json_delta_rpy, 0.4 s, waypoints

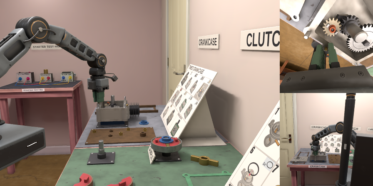R 227 527 100, 0 0 -100, 96 -28 0, 13. Base. Camera 886 -582 354, -36 91 -17, 93 37 -2

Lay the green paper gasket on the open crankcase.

{"arm": {"position": {"x": -0.2, "y": 0.4, "z": 67.9}}}
